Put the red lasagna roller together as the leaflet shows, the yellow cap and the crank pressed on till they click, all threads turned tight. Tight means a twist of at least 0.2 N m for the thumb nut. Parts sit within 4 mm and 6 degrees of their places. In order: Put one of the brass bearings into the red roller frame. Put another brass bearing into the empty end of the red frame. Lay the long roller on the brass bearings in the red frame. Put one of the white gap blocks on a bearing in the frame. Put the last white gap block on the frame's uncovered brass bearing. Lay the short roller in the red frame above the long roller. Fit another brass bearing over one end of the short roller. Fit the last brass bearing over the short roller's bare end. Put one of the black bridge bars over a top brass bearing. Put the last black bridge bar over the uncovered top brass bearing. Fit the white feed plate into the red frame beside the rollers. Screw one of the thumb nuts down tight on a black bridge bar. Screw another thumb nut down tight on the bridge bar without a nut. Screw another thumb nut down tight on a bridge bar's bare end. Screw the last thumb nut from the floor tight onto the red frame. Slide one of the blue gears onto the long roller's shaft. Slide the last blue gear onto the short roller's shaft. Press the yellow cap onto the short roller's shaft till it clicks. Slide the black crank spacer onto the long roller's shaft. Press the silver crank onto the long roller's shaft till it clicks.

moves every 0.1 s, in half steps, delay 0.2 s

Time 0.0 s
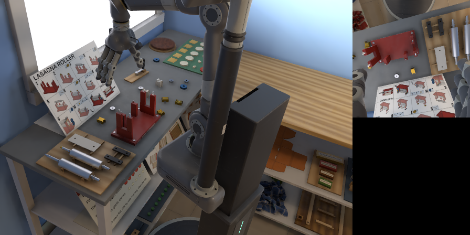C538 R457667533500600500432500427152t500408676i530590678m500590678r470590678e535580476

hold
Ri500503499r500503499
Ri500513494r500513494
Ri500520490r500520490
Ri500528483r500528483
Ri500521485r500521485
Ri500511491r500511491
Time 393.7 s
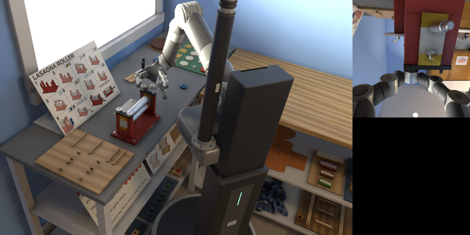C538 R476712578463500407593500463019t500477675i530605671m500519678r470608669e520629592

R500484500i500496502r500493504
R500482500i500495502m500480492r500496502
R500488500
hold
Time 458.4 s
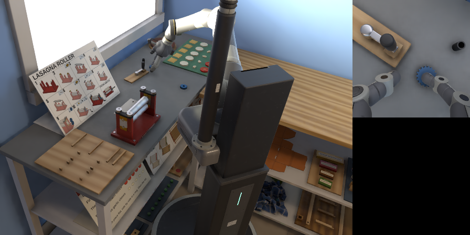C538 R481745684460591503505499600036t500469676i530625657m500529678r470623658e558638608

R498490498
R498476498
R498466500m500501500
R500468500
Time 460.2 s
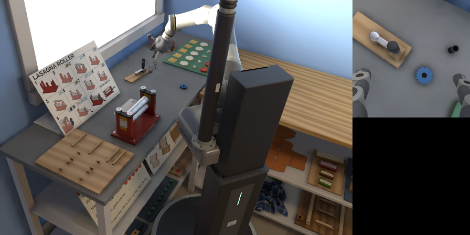C538 R481738684460592502504500600152t500410677i530625657m500590679r470623658e558635607

R500500502500496498500t500511499m500489499
R500500502501496496500t500511499m500490499
R500502502501494496500t500509499m500489499
R500502502503494497500t500507500m500488500
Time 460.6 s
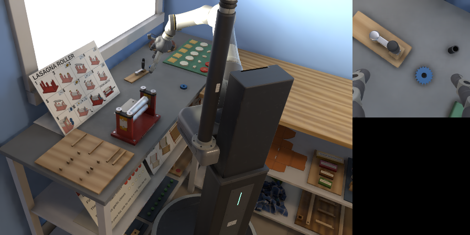C538 R481738684461592502502499600139t500417676i530625657m500580678r470623658e557635607

R501502504503494497500t500507500m500488500
R500500502503494497500t500507500m500487500
R500502502503492495500t500507500m500488500
R499502504504490493500t500507500m500488500
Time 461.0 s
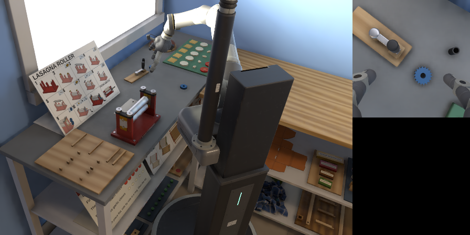C538 R481739685463593501498498600117t500426676i530625657m500566678r470623658e556636607

R497502505504488493500t500508499m500487500
R497502503504488493500t500509500m500488497
R499502504504488491500t500510500m500488492
R501500506504488491500t500510500m500487484
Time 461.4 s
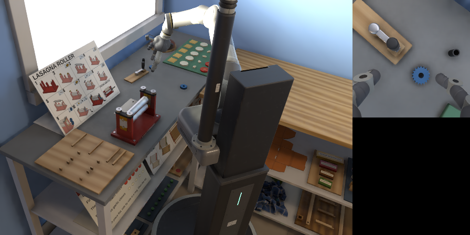C538 R480739685468595501488495599090t500436676i530625657m500548677r470623658e552637607

R499502506504486491500t500510500m500489486
R497502505504484491500t500510500m500496493
R499502506504484491500t500510496m500498497
R499504506504482489500t500512490
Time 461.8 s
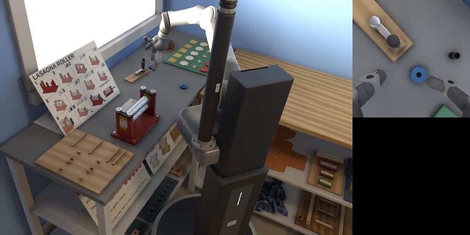C538 R480740687475597501477493597064t500447676i530625657m500534662r470623658e548639607

R498504508505482487500t500511486
R496502507504482489500t500511486
R497502505503482488500t500510496i500497502m500491497r500499500
R499504504503482488500t500497503i500501500m500500499r500501498
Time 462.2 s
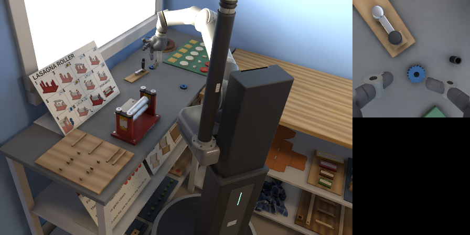C538 R480740688482598501465493593050t500460665i530625657m500533660r470623658e542643608

R499504506502484490500t500498499i500501499m500502500
R499502504502486492500t500501496m500502500
R499504504502488492500t500508497i500496504m500488495r500503498
R497502503502488492500t500498501i500501500m500501501r500505495
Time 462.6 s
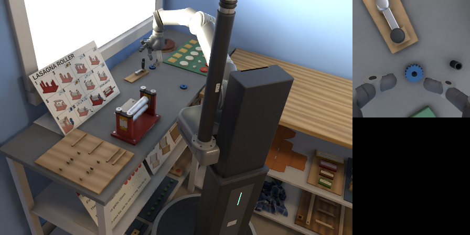C538 R480741689490599501452494588045t500463661i530624657m500532659r470619662e537646608

R497502503502488490500t500499499r500505496
R501504504502488492500
R499506504499490494500r500502498
R501506504501494496500
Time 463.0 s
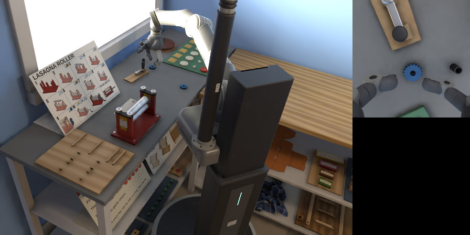C538 R480742690496600501444497583043t500465659i530624658m500531660r470624658e533650607

R500508502500496498500
R500508500500498498500
R498510500
R498510500
